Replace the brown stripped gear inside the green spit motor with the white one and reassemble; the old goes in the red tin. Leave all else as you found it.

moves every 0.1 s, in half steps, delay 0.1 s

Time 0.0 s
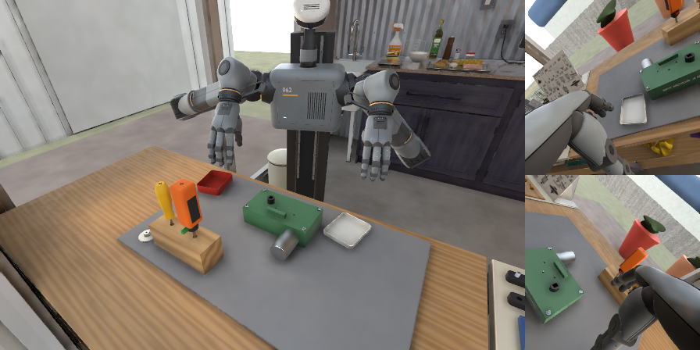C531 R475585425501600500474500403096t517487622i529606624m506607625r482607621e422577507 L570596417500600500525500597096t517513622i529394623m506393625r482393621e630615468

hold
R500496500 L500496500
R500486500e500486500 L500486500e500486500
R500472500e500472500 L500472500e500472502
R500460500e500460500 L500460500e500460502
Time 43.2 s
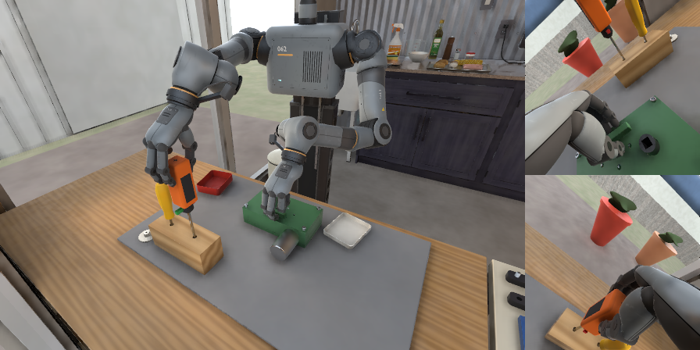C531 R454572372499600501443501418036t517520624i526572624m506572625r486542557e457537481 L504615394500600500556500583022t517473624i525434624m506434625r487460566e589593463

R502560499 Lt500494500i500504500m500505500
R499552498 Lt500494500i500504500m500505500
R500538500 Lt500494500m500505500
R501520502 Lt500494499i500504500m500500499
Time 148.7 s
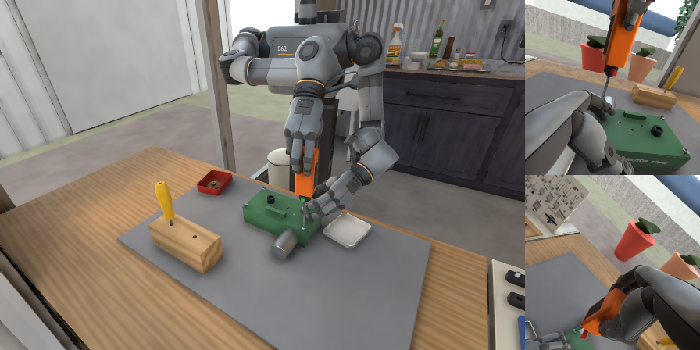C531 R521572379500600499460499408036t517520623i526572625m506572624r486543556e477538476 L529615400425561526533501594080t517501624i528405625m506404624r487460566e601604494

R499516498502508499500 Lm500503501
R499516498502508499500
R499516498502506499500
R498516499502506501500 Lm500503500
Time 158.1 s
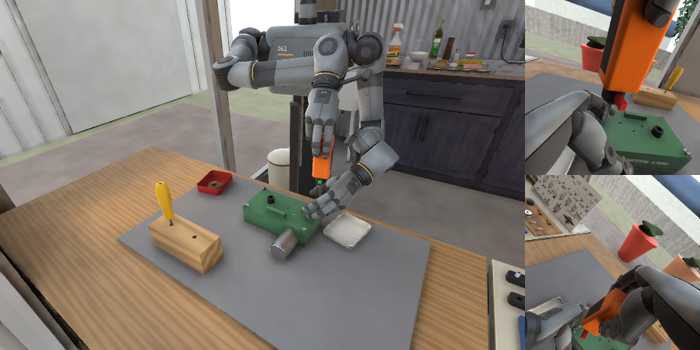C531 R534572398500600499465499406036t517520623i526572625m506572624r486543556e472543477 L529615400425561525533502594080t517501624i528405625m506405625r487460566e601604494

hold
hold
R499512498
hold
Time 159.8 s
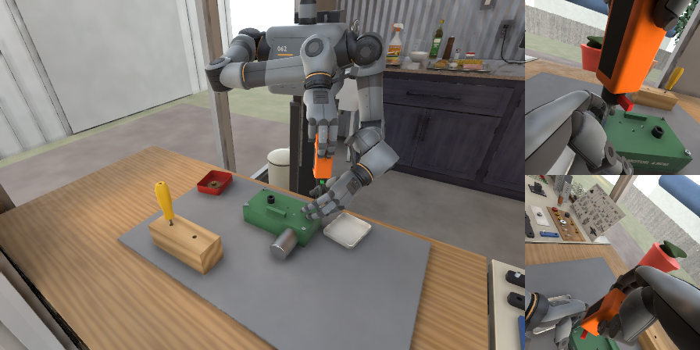C531 R535572398500600499502499400036t521520623i526572625m506571624r486543556e464543480 L529615400425561525533502594079t517501624i528405625m506405625r487460566e601604494

R501500498499472498500t504532490i499484496m499486495
R502496499499482498500
R500490500t499532490i499482495m499487495 Lm500502501
hold
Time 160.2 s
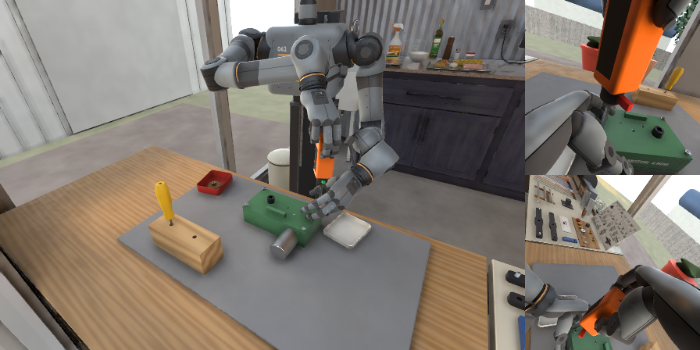C531 R535572398501600499516499401035t524520624i526573625m506571624r486543556e461543480 L529615400425561525533502594079t517501624i528405625m506406625r487460566e601604494

hold
Rt500531490i499483496 Lm500501500
hold
R499496498
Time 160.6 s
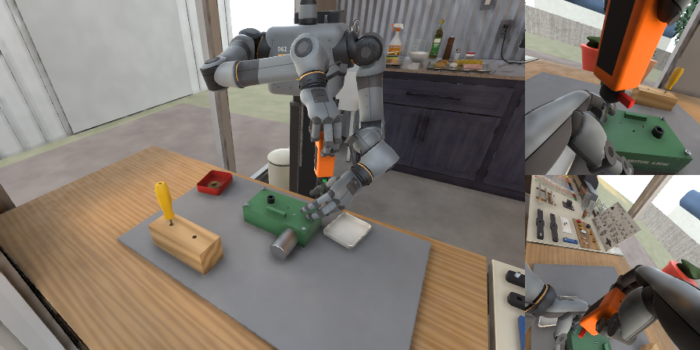C531 R535571398501600499515499401035t522520624i526573625m506571624r486543556e461543480 L529615400425561525533502594079t517501624i528405625m506406625r487460566e601604494

R500488500t500531491
R493482504 Lm500501500
R462484526500504500500t499531491
R426490548500508500500
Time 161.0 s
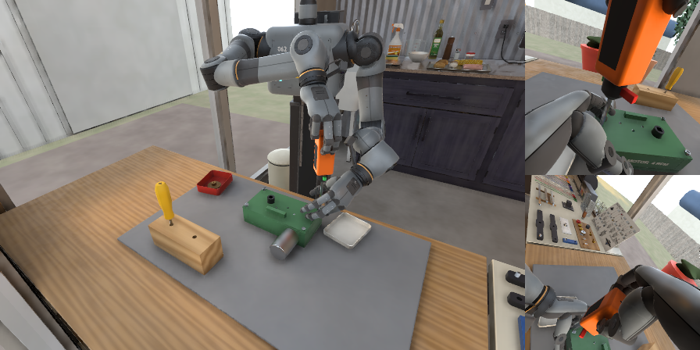C531 R533569399501600499515499401036t520520624i526573625m506571624r486543556e458543482 L529615400425561525533502594079t517501624i528405625m506405624r487460566e601604494

R407492560500510500500e414512550 Lm500501500
R404494563502510499500
R408494562502510501500
R410496561502510501500
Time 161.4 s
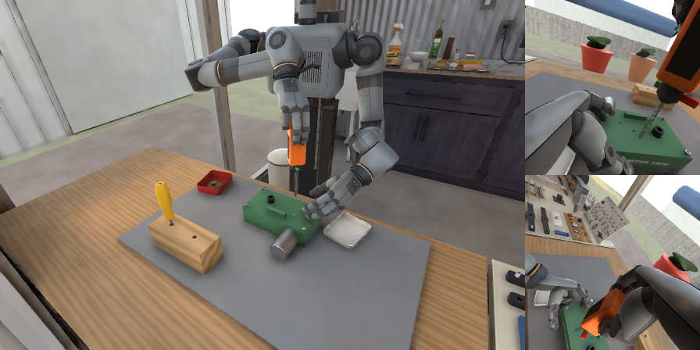C531 R514568412501600498507498400036t517519624i526572625m506572624r486543556e441546493 L529615400425561525533501594079t517501624i528405625m506405624r487460566e601604494

R415500558
R425506551502506499500t503532490i499485496 Lm500500501
R455506532
hold
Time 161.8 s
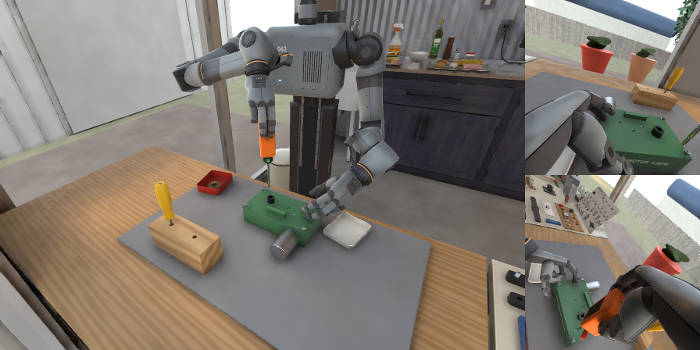C531 R497568423501600498502498400036t517519624i526572625m506572624r486543556e430549506 L529615400425561525533501594079t517501624i528405625m506405624r487460566e601604494

hold
R501498496501500502500
hold
R498504499502500499500
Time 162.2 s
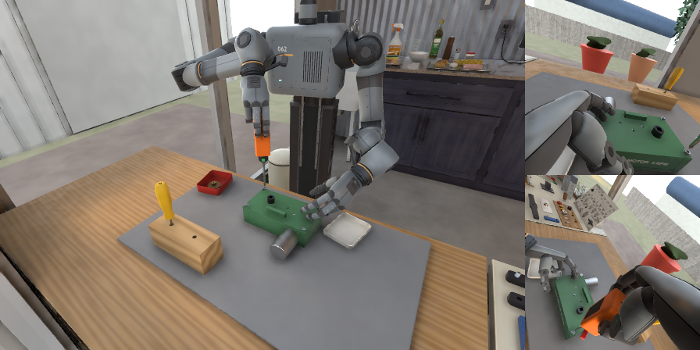C531 R497568423500600499502499400036t517519624i526572625m506572624r486543556e430549506 L529615400425561525533502594079t517501624i528405625m506405625r487460566e601604494

R499510498504500499500
R499512498
R499512498e495500506
R499516498e497502505
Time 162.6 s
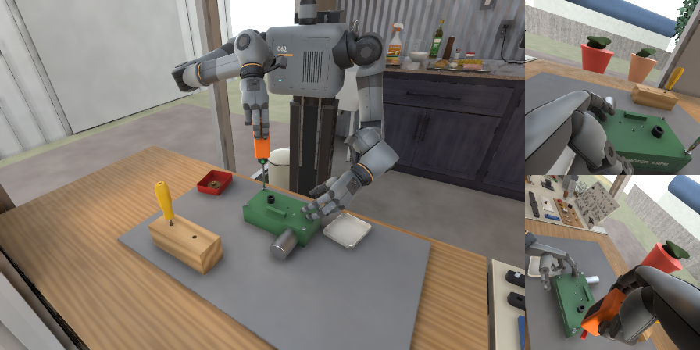C531 R497570423501600500502500400036t517519624i526572625m506572624r486543556e430549506 L529615400425561525533502594079t517501624i528405625m506405625r487460566e601604494

R499516498e497504505
R500516500
R500518500
hold
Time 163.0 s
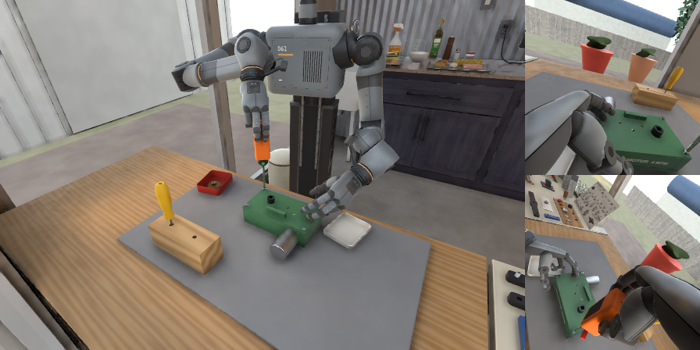C531 R497571423501600499502499400036t517520623i526572625m506572624r486543556e430549507 L529615400425561525533502594080t517501624i528405625m506404625r487460566e601604494

hold
R498518499502502499500 Lm500502501
R498518499502504499500t502532491i499485497
R498518499502506499500
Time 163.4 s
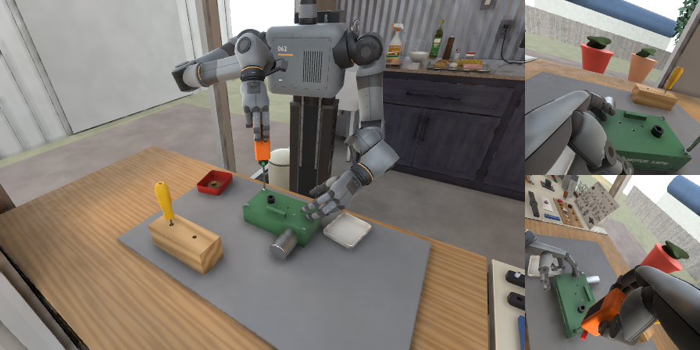C531 R497571423501600499501499400036t517520623i526572625m506572624r486543556e430549507 L529615400425561525533502594080t517501624i528405625m506404625r487460566e601604494

R498518499502506499500 Lm500502500
R498518499502506499500
R498518499502506501500
R499518498502506501500
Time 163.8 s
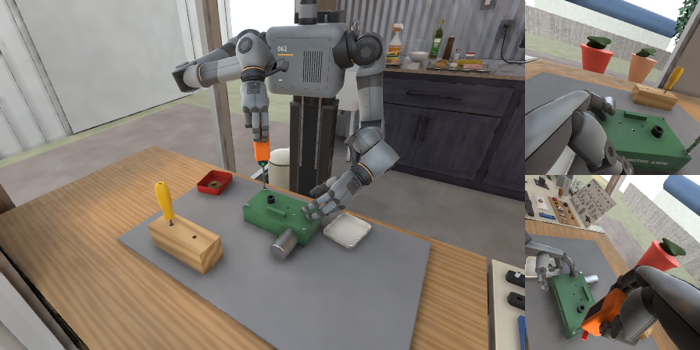C531 R497572423501600499497499400036t515520623i526572625m506573624r486543556e430550506 L529615400425561525533502594080t517501624i528405625m506404625r487460566e601604494

R499518498502506499500
R498518501502506499500
R498518501502506499500 Lm500503500
R498518499502506501500t505532490i499485496m500484494
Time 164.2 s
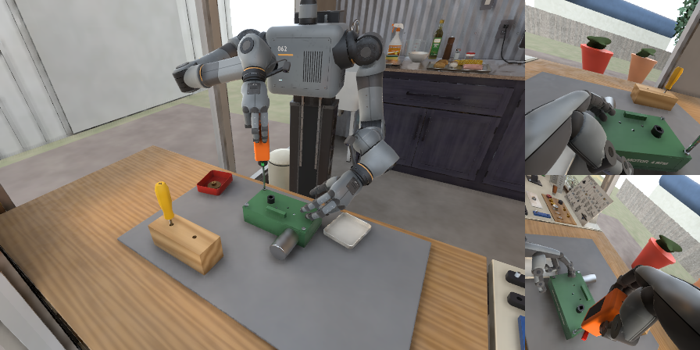C531 R497572423501600499493499400036t515520623i526572625m506573624r486543556e431550506 L529615400425561525533502594080t517501624i528405625m506404625r487460566e601604494

R499516498502506501500
R500516500502506499500
R498516501502506499500
R498516501502506499500
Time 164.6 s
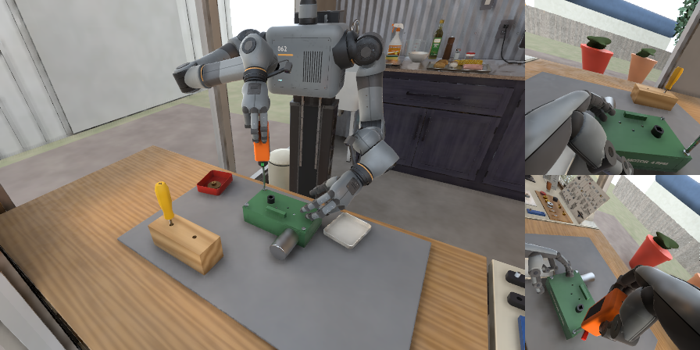C531 R497572423501600499489499401036t516520623i526572625m506573624r486543556e431550505 L529615400425561525533502594080t517501624i528405625m506405624r487460566e601604494

R498516499502506499500
R498516499502506501500
R499516498502506501500
R500516500502506499500
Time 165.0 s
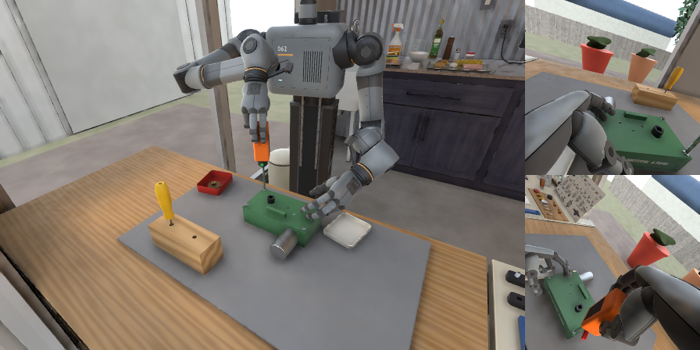C531 R497572423501600499485500401036t516520623i526572625m506573624r486543556e432550504 L529615400425561525533501594080t517501624i528405625m506405624r487460566e601604494

R498516501502506499500t506532491
R498516499
Rt516533491i500489498m499482495
hold
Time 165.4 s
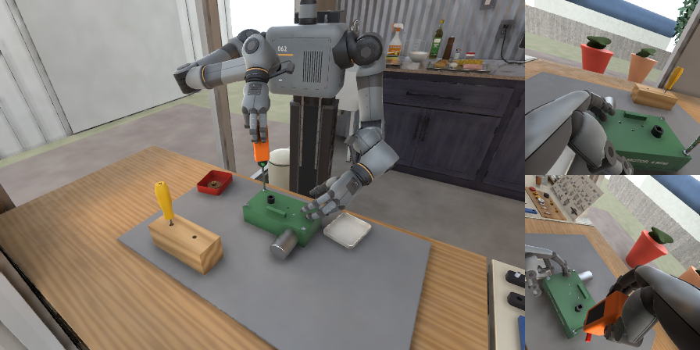C531 R497573423501600499484499401035t507519623i526569624m506574624r486543556e432551504 L529615400425561525533501594080t517501624i528405625m506404624r487460566e601604494

Rt518533491m499482495 Lm500504501
hold
hold
R498508499t518534490m499483494 Lm500504500
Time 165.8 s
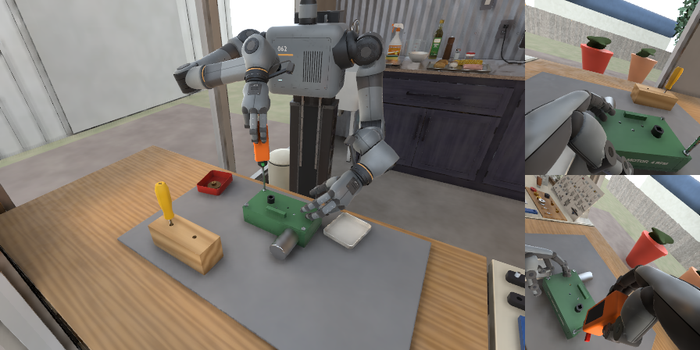C531 R497572423501600499484499401036t510519623i526569624m506573624r486543556e432550504 L529615400425561525533502594080t517501624i528405625m506405625r487460566e601604494

R498500499502500499500
R499500498502488499500
R499500498500478500500
R499500498500474500500
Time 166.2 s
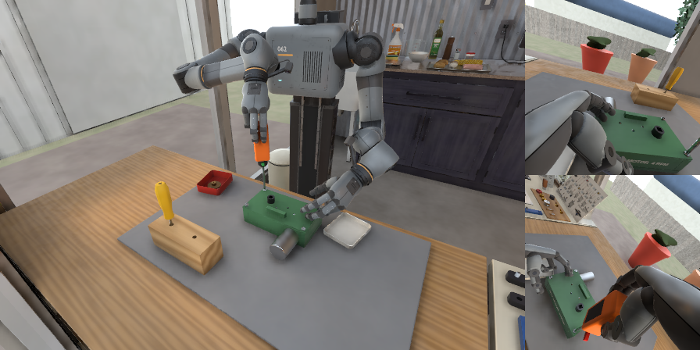C531 R497572423501600500492500400036t514519623i526570625m506573624r486543556e431550506 L529615400425561525533502594079t517501624i528405625m506406624r487460566e601604494

R501500498500472500500
R501500498500470500500i499486496m499485495
R502500499500470500500
R502500499500470500500t505533490i499484496m499486496
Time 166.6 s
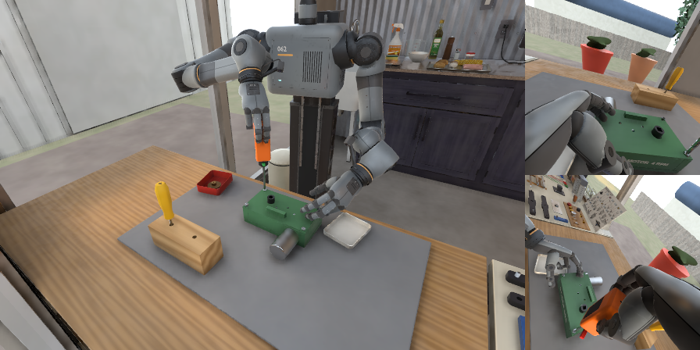C531 R497572423501600500516500401035t523520624i526572625m506571624r486543556e429550509 L529615400425561525533502594079t517501624i528405625m506406624r487460566e601604494

R502500499500470500500
R500496500500482500500t500532490m499487496e493490506
R499490498 Lm500502501
Rt498532490m499487495
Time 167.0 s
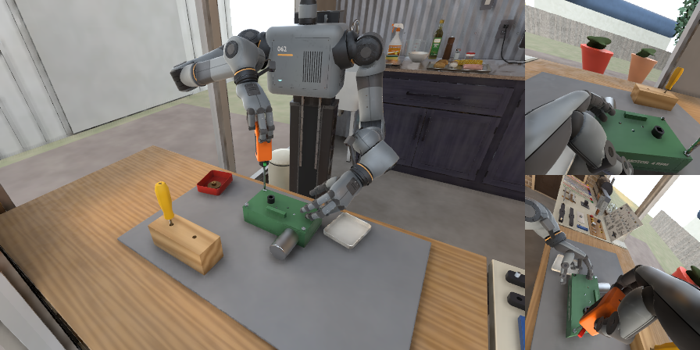C531 R497572423501600500532500405035t524520624i526573625m506570624r486543556e428548510 L529615400425561525533502594079t517501624i528405625m506406624r487460566e601604494

R502494499
hold
hold
R499490498t499531490i499483496m499486495 Lm500501500
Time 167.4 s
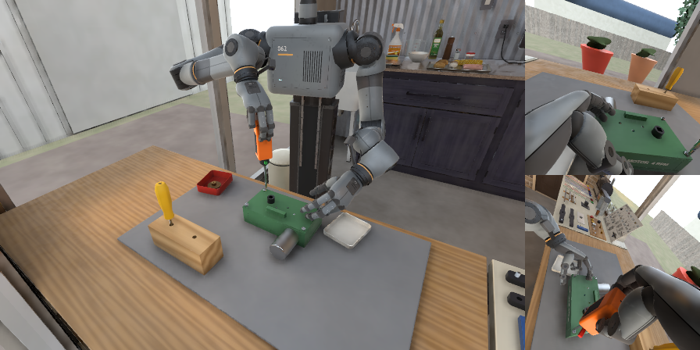C531 R497571423501600500532500405035t522520624i526573625m506571625r486543556e428548509 L529615400425561525533502594079t517501624i528405625m506406625r487460566e601604494

R497482497500502500500
R486482481500514500500
R475490465500528500500
R471494456500536500500
